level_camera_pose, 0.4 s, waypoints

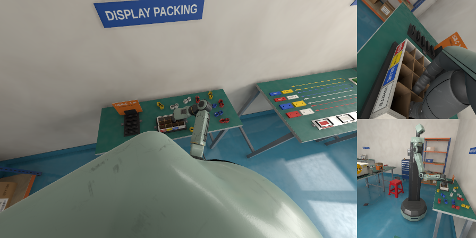R -9 772 457, -20 96 21, -98 -19 -6, 5, tips 19 39 148, 21 73 150, 8 52 83, -13 50 73. Base. Head 56 59. Camera 1597, 0 85 52, 100 0 0
R498693364480596521402481494005t500500500i500500500m500500500r500500500 B500500500 E500500

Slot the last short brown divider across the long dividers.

R498686364480595522402481494006t500499500m500500505r500498506
